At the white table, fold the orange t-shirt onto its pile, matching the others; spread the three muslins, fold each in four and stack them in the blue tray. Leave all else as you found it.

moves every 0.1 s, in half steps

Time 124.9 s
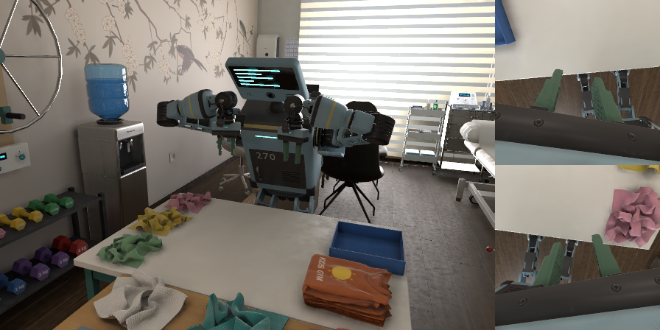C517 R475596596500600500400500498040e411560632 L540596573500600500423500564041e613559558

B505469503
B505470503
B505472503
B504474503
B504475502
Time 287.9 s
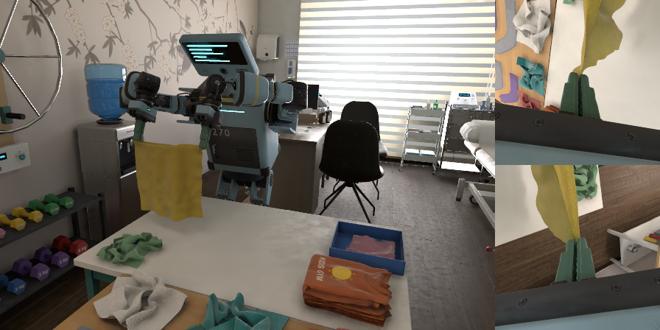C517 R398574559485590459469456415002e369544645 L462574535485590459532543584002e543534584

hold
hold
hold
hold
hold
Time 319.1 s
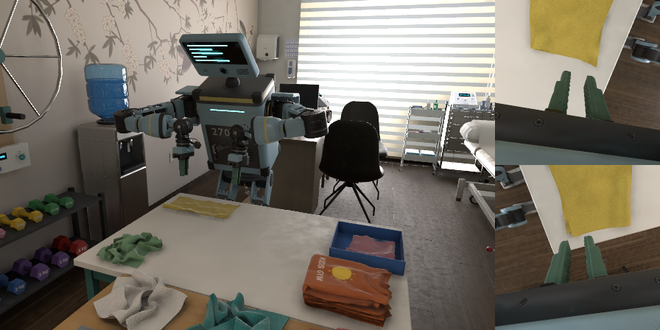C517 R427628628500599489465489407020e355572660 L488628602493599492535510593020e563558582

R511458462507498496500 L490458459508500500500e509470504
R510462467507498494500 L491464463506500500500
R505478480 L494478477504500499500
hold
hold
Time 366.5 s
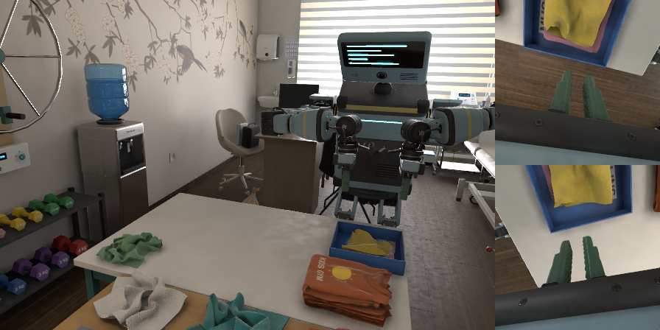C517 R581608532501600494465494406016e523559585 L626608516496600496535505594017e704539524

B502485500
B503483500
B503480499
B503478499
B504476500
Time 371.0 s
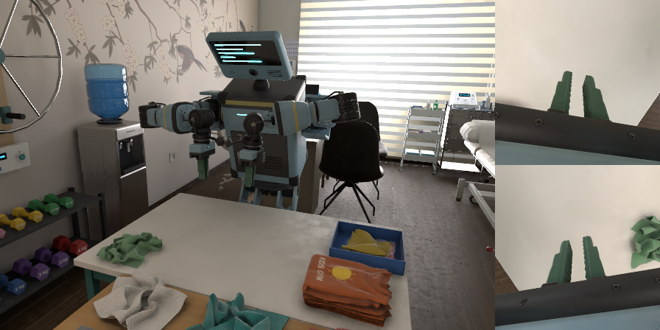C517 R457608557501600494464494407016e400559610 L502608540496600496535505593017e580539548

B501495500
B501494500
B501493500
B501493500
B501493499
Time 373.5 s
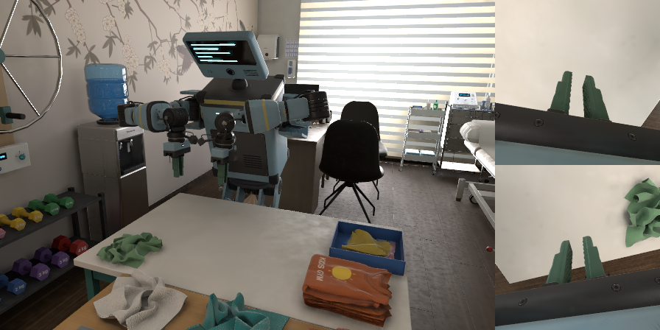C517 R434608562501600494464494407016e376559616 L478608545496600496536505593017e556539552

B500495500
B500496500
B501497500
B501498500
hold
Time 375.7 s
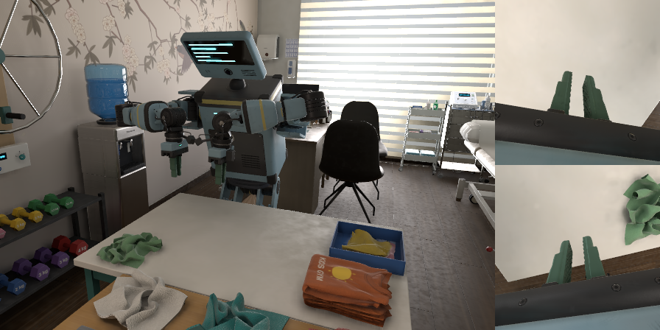C517 R432608562501600494464494407016e374559616 L476608545496600496536505593017e554539553

B500500497
B500500486
B500501470
B500502458
B500502460
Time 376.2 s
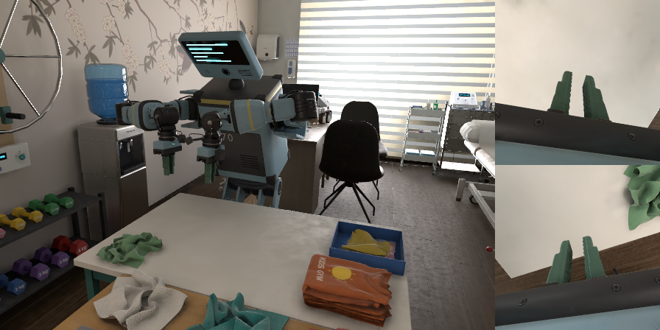C517 R422608568501600493455494411016e371559625 L465608547495600497545505589017e545539548

B500501473
hold
hold
hold
hold
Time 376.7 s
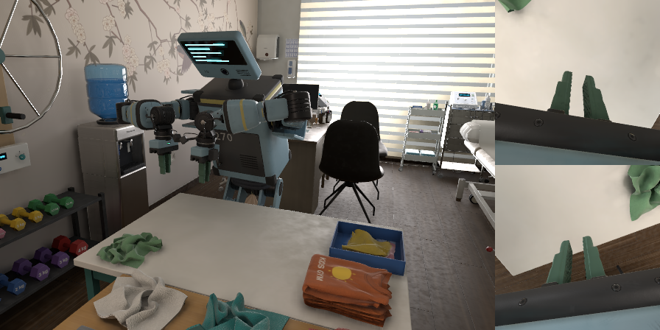C517 R420608571500600493452494412016e369559631 L461608548495600497547505588017e540539546

hold
R489508490500498500516 L492508494500492500513
R478516479500496500500 L484516487500484502500
R472524472500496500500 L477524483500480502500
R469526469500494498500 L474526480500478502500
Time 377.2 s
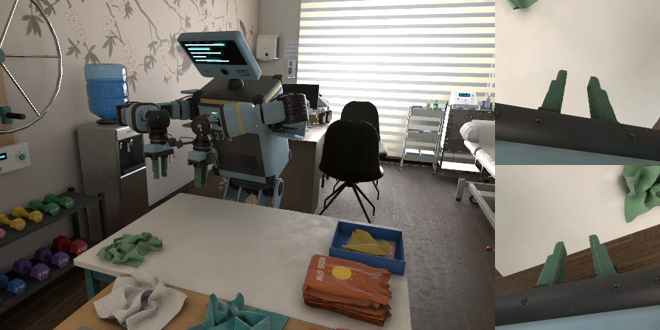C517 R415612566501600494455495411032e370561631 L458612545495600497536505593030e537541546

R465530468500494498500 L472528478501474504500
R463532466500494500500 L470532479501472504500
R464536462500492500500 L467536475501470504500
R463540460498492499500 L465540474501468504500
R464542462498492500500 L463542474501466504500e462522505
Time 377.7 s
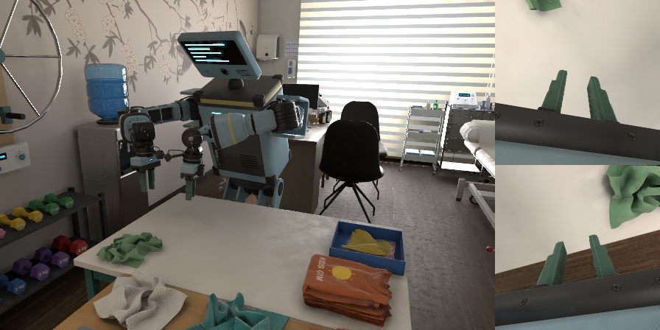C517 R405622556503600494461495408032e371566629 L449622538493600496508505600030e529548546

R464542464500492500500 L461544475501466504500e461522508
R468546465 L461544475500470502500
R471548466501496498500 L461546475502474501500
R473546468 L461546477502478500500
R474544469504500499500 L462544479502482500500
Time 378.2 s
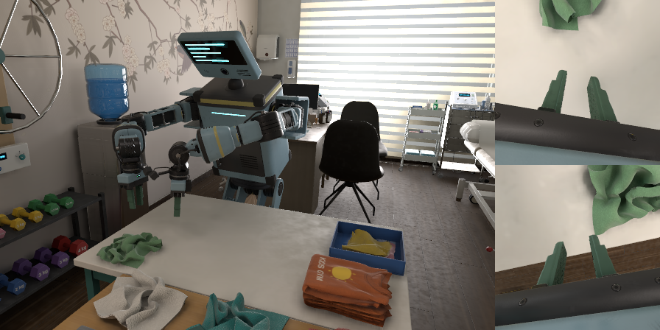C517 R396634547504600496465497406032e377572624 L438634532493600496483503598030e516557548

R477544475 L464544480502486500500
R482542476504500499500 L466542482502486500500
R484540479504500499500 L467538484502488500500
R487536483502500500500 L469534485502488500500
R488532486502500500500 L477532489501490498500
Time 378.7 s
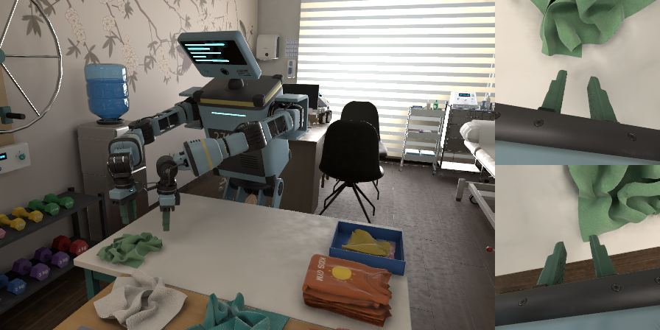C517 R391645541505600499465501406032e387577617 L430645527495600498471500596030e502568556

R491528488 L480526493501492498500
L488514495
R500504498 L495504497
R500500500500500500500
hold
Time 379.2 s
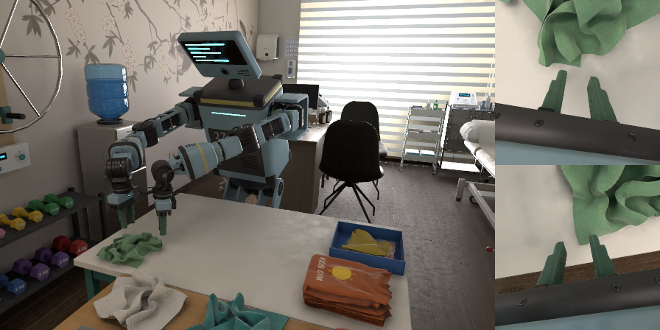C517 R390648540506600500465502406032e391579615 L427648526496600498468500595030e496572560

hold
hold
hold
R500508500e500516500 L500510502e509520494
R500528502502500500500e500556502 L501528504502500500500e516566490
R501542504e499590504 L503542503e520602489
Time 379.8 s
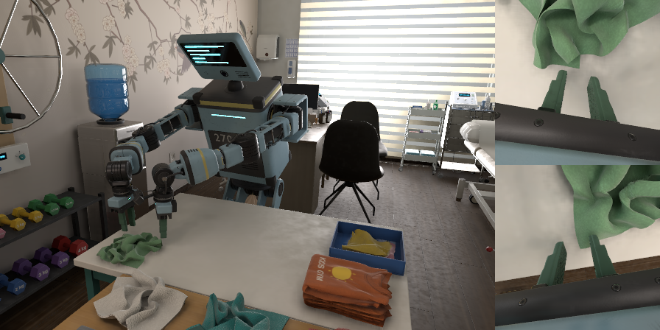C517 R391652540506600501466503406032e392584615 L427652527496600500469499595030e498578559

R498534500e498590507 L501534498e517604494
R493512498e503566503 L498510492e507582504
R497496497e511538501 L499496494498500500500e500550515
R500494498498500500500e508512500 L500494498498500500500e499520511
hold
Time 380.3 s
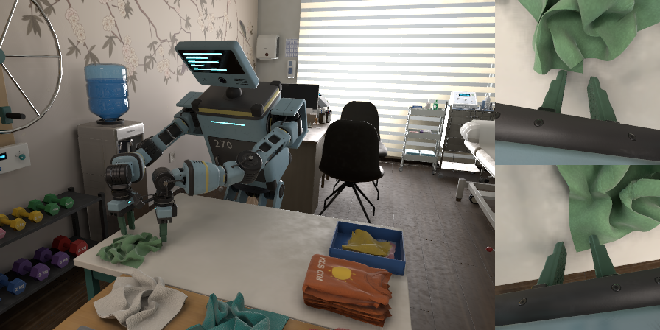C517 R391654539506600500466502406032e393599616 L427654526495600498468500595030e499597560

hold
R500502500
hold
L498500499
R497504497500502502500 L495502495
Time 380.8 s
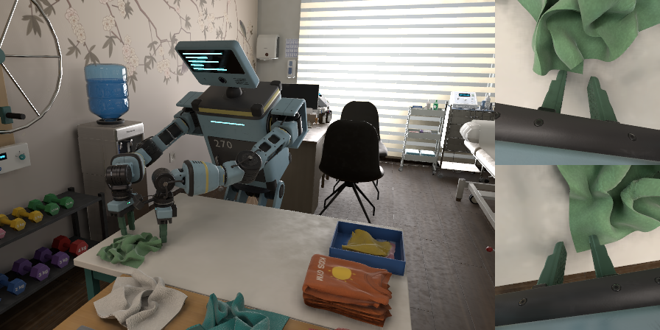C517 R390654539505600500466502406032e393599616 L427654526495600499468500595030e499597560

R497506495 L492506492501500498500
R497508495502500501500 L490508492501500496500
R497510495 L493508496
R497510497 L497510497500498498500
R500510498500500502500 L500512498
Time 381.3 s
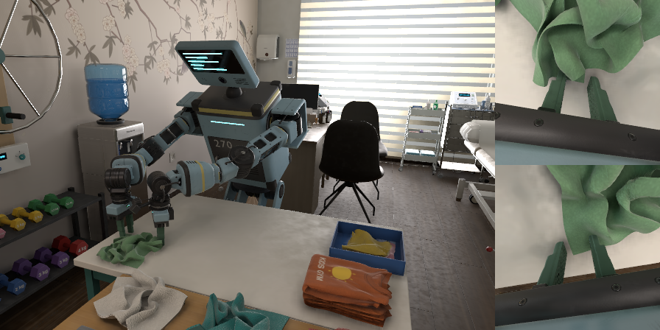C517 R389656538504600501465503406032e395598614 L426657524498600499468500595030e492593564

R500512500 L498510500500500500500
R500514500 L498510500
hold
hold
R500510500502500500488 L500510498502500500489
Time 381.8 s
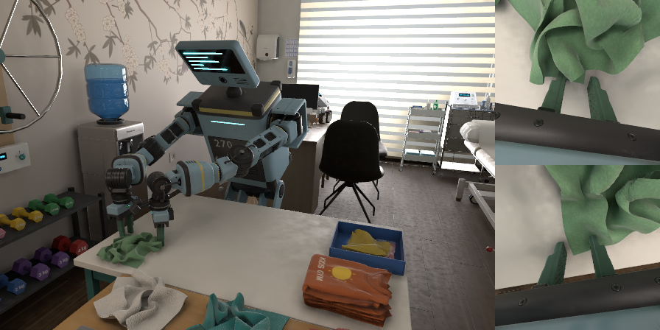C517 R389657538503600501465502406032e396597613 L425657524498600499468501595029e491593565

R500508498 L501510496
hold
hold
hold
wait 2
R498508500500500500490 L500510498504500501490
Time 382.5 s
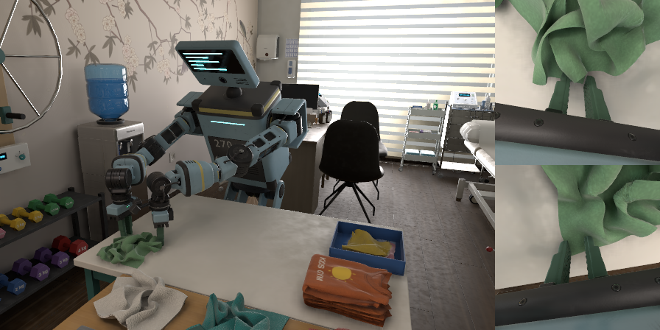C517 R389657537503600501465502406020e396597613 L425657524498600499468501595020e491592565

R498508500496500501490 L501510498506500500490
hold
L500510502
R500508500
hold
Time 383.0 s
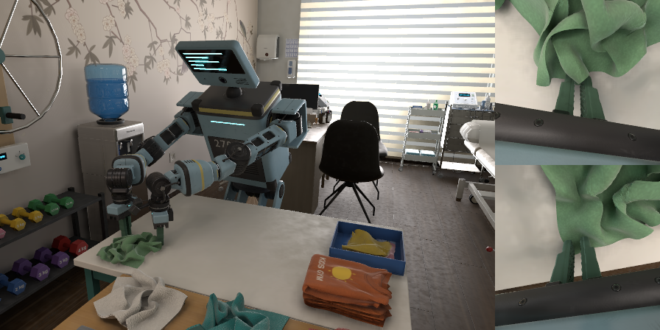C517 R389657537502600499465500406011e395598614 L425657523498600501468499595010e489590566

hold
L500510502502500500503
hold
hold
L502510500502500500497
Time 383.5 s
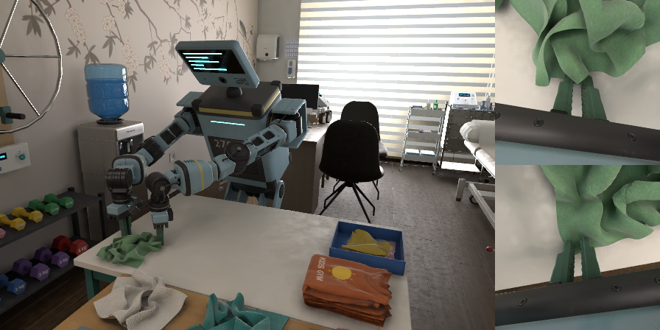C517 R389657537502600499465500406011e395598614 L425657523498600501468498595013e488590567

hold
hold
R499498502 L502510501502500500495
R499490502 L502510500502500500495
R500488500
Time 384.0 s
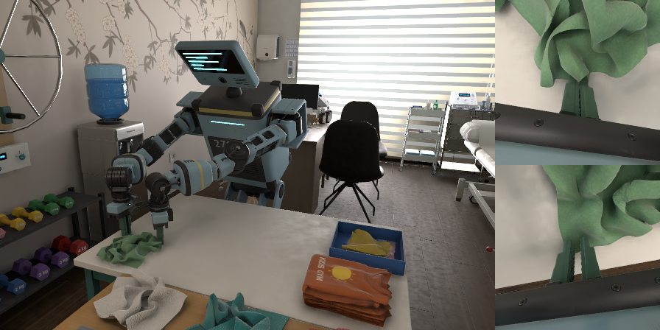C517 R389655538502600499465500406010e394598614 L425657523498600502468498595000e488589567

R500494500
hold
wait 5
R500502498
hold
R500502498
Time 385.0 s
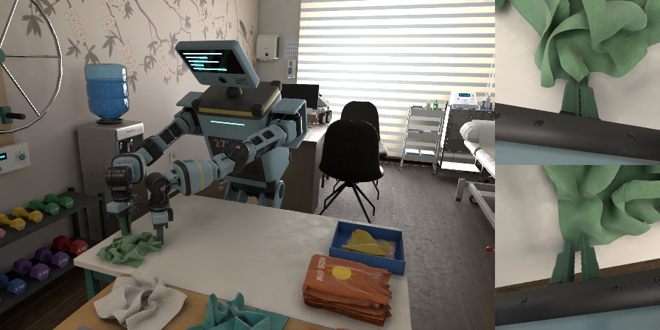C517 R389655538502600499465500406010e394598614 L425657523498600502468498595000e487589567

R500502498
hold
R500500498500500500526
R500498500
R500498502
hold
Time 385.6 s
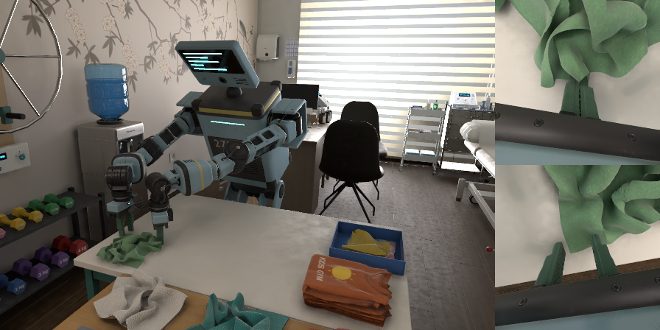C517 R389655538502600499465500406036e394598615 L425657523498600502468498595000e487589567

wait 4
L500508502
R500506500 L500498502
R500510500500500502500 L500490502500500500500
R502508500 L502488500
hold
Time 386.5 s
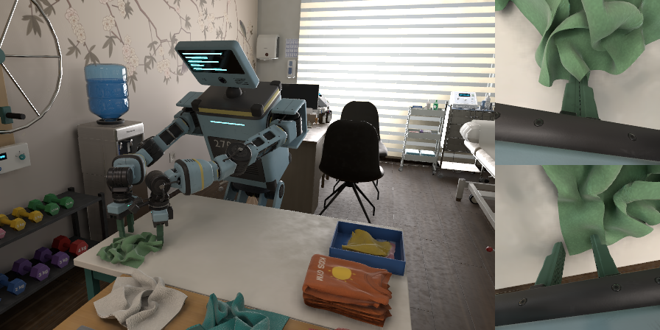C517 R390656538501600499465500406036e394599615 L426655523498600501468498595000e490590565

R500502502
hold
L498500500500500500534
R500508500 L499498502500500498500
R500512500 L499494504497500497500
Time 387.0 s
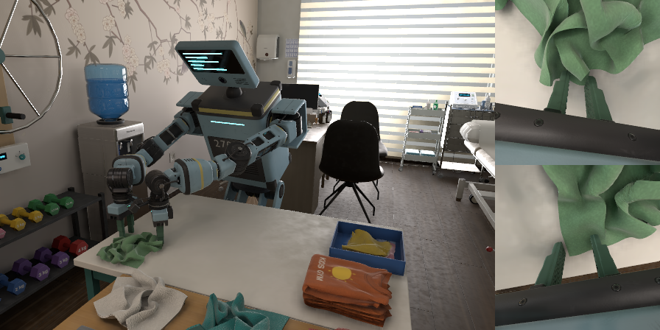C517 R390657538501600499465500406036e395599615 L425655523499600501468499595029e489590566

R500510500
hold
hold
hold
R500510500502500500490 L496504501
L494508501
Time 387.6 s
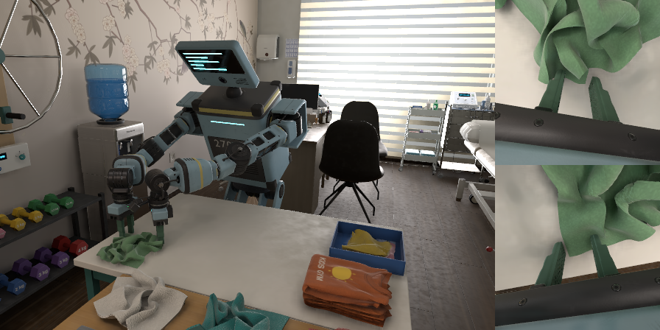C517 R389657537501600499465499406032e395599614 L425655524500600500468500595034e489590566

L494512500
L495514497
L496514499
L498512500
L500512500
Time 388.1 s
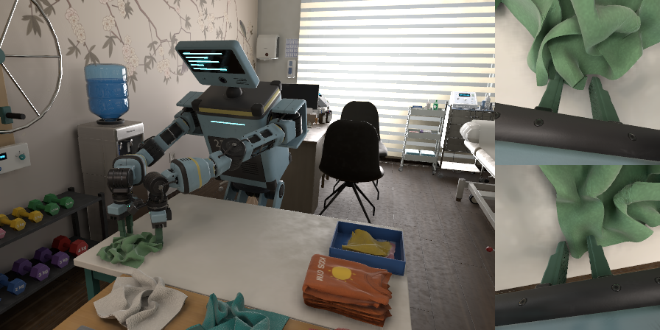C517 R389657537501600499465499406026e395599614 L424657524500600500468500595034e484587570

L500512500500500500500
hold
hold
R500510500501500498490 L502512500502500500489e495498505
R500510500501500498490 Le490494509
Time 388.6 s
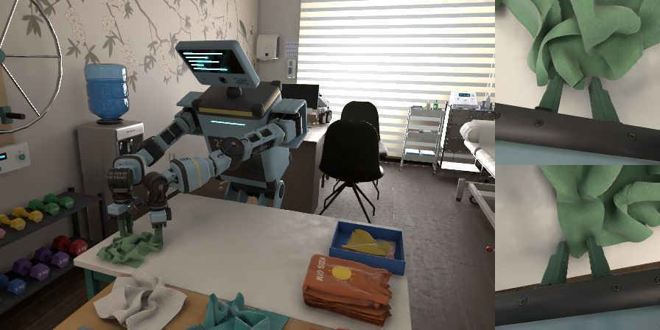C517 R389657537501600499465499406025e395599614 L424657524500600499468501595031e483586571

R500510500502500500490 L502510500
R500510502502502500496
hold
R500510502501500498500
hold
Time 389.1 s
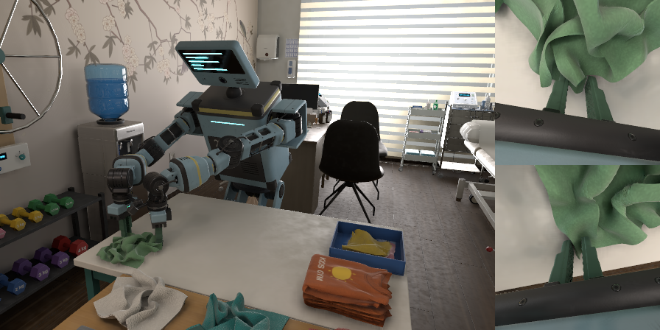C517 R389657537501600498465499406013e395599614 L424657523500600499468501595023e482586572

hold
R500510502502500500493 L500510500502500501490
R500508502502500500493 L502510500e509510494
R500508500 Le511512493
L502510501502500500497
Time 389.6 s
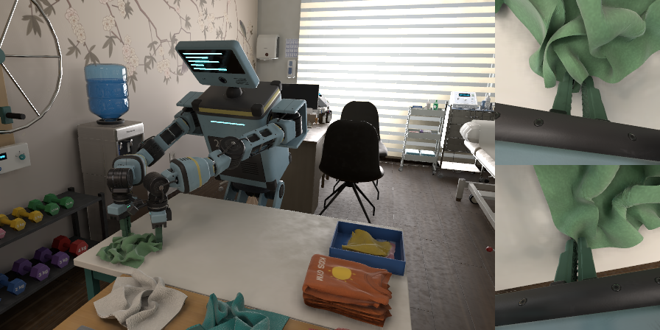C517 R389657537501600499465499406004e395598614 L424657523500600499468500595014e483586571

hold
hold
hold
hold
L500510502502500500494
L500510502502500500494
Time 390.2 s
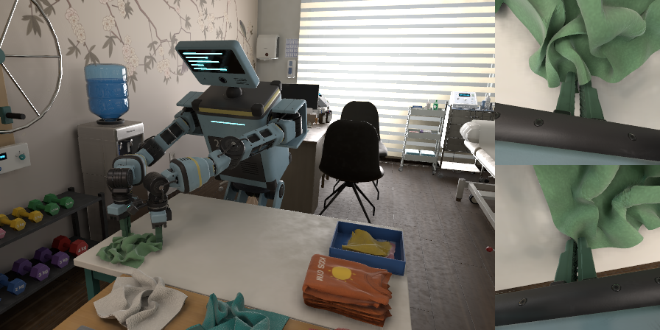C517 R389657537501600499465499406004e395598614 L424657523500600499468501595008e483586571

hold
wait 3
R500506500 L500506500
R500502500 L500504500e511508493
R500498500 L500500500e516512488
R500494500 L502494500e515508486
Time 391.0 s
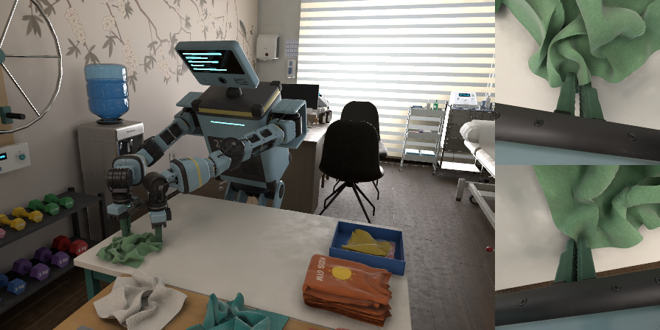C517 R389657537501600499465500406003e395599614 L424657523500600500468500595008e484587570

R500484500500500500495 L502486500e521506484
R500476502 L504476501e529510476
R501464504 L507464502500500500495
R501458506 L509460502
R501472504 L505474503
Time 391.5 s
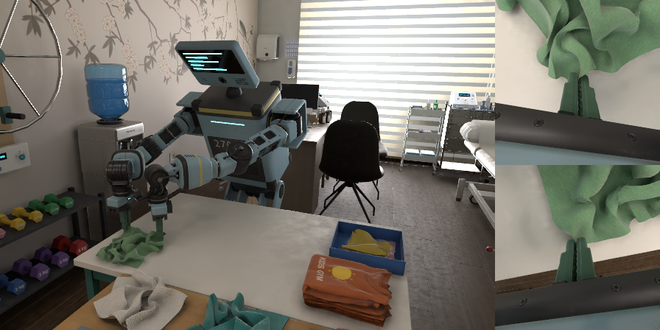C517 R390649538501600499465499406002e392597615 L425649523500600500468500595002e491589563

hold
R500502502 L500500500
hold
hold
hold
hold
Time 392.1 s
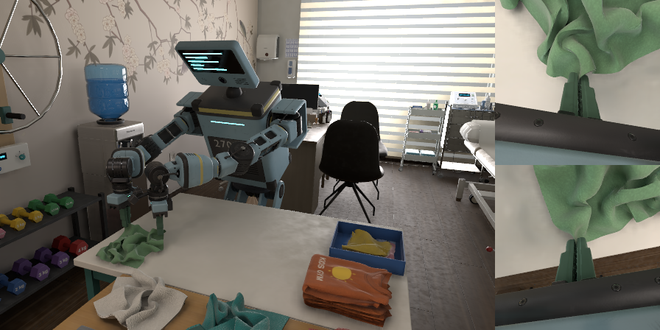C517 R390648538501600499465500406002e392597615 L426648524500600500468500595002e492589563

R500490500498500500500 L504490501499502502500
R500478502496502501500 L508478500497506503500
R501470504496502501500 L512472499497510503500
R501468506496502501500 L510468499497510503500
R499464504496502501500 L514464499497510503500
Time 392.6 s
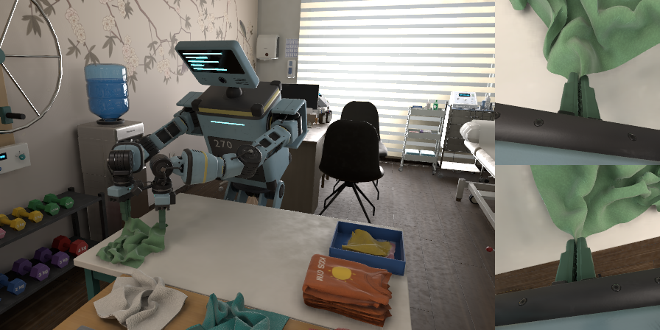C517 R390641539500600496464496407002e389597617 L428641524497600497475502597002e498591558

R500462506496502501500 L516460498497512503500
R501456506494502501500 L516456498495514505500
R501454506494502501500 L518452498495514505500
R501450506494502501500 L520450497495514505500
R503448505492502502500 L521446495495516505500
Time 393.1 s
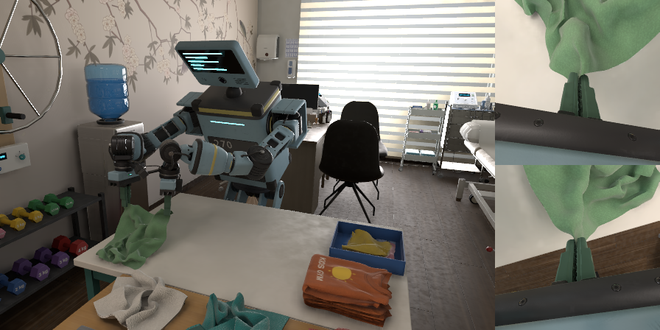C517 R390628541498599490462490408002e385595619 L433628523492599493487506599002e508590553

R503444505492502502500 L523444492493518504500
R501440506493504504500 L527440491490518502500
R501436504491504504500e483474504 L531438490488520501500
R503436505489504507500e473460509 L532436488485522500500
R503434505489504507500e469450510 L534434487485522500500
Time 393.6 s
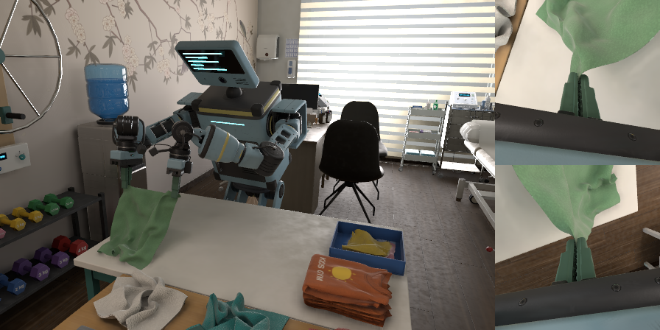C517 R391611542493598481460480411002e380588621 L441611520488598483506517598002e517585547

R503432505489502507500e473444509 L534434487485522500500e540456480
R503436503491502504500e477448508 L530436486486520501500e542448479
R502436501491504504500e481450507 L525436485488520501500e534454487
R500442502491504504500e485454508 L523444486487518499500
R500442502489502507500e489460507 L517442487487516499500e521460493
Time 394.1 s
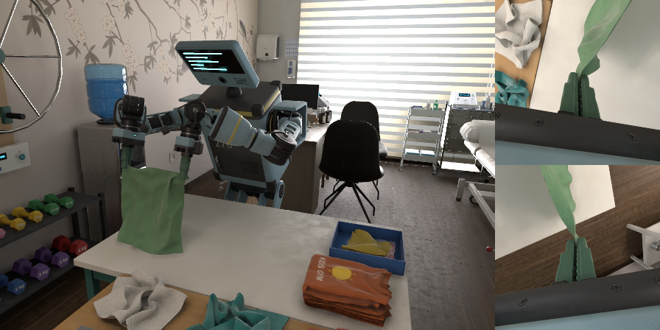C517 R392594543487595472458469415002e374574623 L448594516484595473524530592002e526574543

R500450502491502506500e495472503 L514448488487516497500e523454494
R500450502493502504500e495468503 L514450488487514497500e517458496
R500452500493502504500e493458506 L512454489489512499500
R498458500493502506500 L508458490489512499500
R498462500493502504500 L508460490489510499500
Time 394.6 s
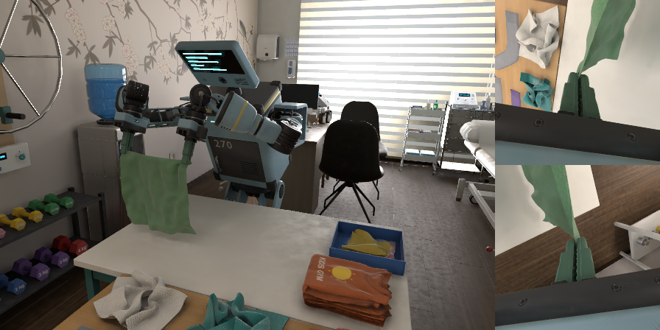C517 R392581543482592465458461418002e373565624 L451581514481592465536539585002e530564542

R498466500493502504500 L506464490491508498500
R498470500495502503500 L506470490492508500500
R496474501497502503500 L504476493492506500500
R496484501 L505486495
R496496501
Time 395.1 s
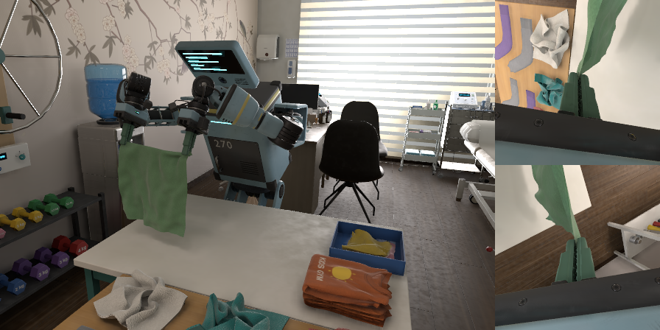C517 R392574543481590462458457420002e373561624 L452574512479590461541544580002e531560542

L503500497500500498500
L503502497
hold
hold
hold
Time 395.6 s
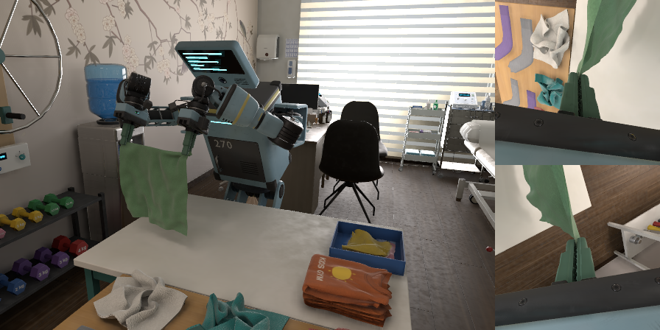C517 R392574543481590462458457420002e373561624 L452574512479590461542544580002e531560542

hold
hold
hold
hold
hold
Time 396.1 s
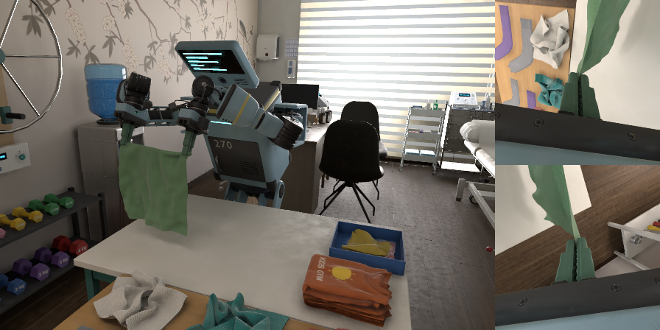C517 R392574543481590462458457420002e373561624 L452574512479590461542544580002e531560542

hold
hold
hold
hold
hold
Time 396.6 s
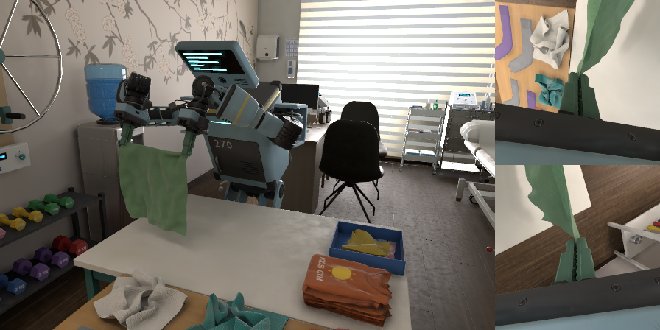C517 R392574543481590462458457420002e373561624 L452574512479590461542544580002e531560542

hold
hold
hold
hold
hold
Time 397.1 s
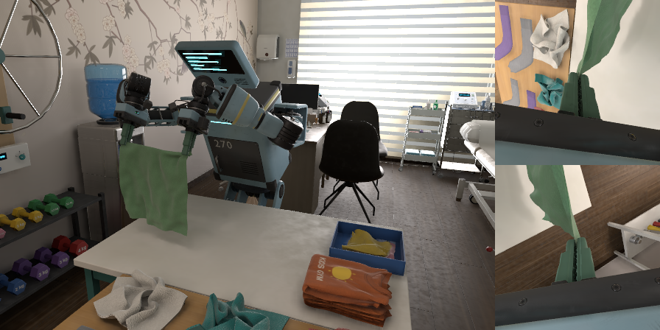C517 R392574543481590462458457420002e373561624 L452574512479590461542544580002e531560542

hold
hold
hold
hold
hold
